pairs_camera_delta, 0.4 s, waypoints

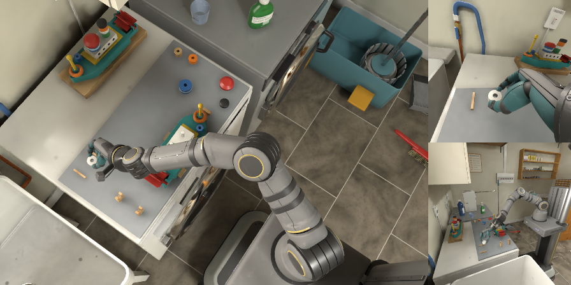R -341 48 1234, -54 47 70, -42 -87 26, 12, tips 13 21 104, 13 56 105, 6 37 54. Base. Camera 1264, 5 -31 -95

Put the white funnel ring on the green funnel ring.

position x=+74 y=-36 z=-84 rotation rx=-0.9 ry=+6.2 rz=+17.9 grip=-12 thumb thumb_x=+0 thumb_y=+9 thumb_z=-2 index index_x=+1 index_y=-8 index_z=-2 middle middle_x=+0 middle_y=+1 middle_z=-1
